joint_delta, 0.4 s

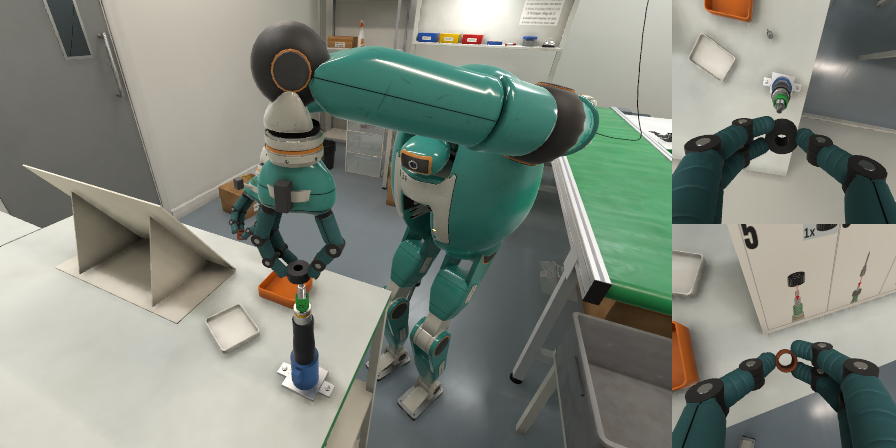R joints 73 62 -70 110 49 -66 148, 558 -197 88, 55 5 -84, 22 -97 9, 12, tips 0 -15 145, 12 14 147, -12 14 146. L joints 105 44 -69 49 -87 102 156, 614 210 280, 0 -1 -100, -61 79 0, 20, tips 0 19 146, 12 -17 146, -12 -21 147. Torso joints 472. Base. Camera 772 503 551, -50 -68 -53, -82 58 2

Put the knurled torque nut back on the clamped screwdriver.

R500500500500500500500488t500505498i500497499m500495498 L498496497497493490513485t500489496i500507497m500511497 B500500500
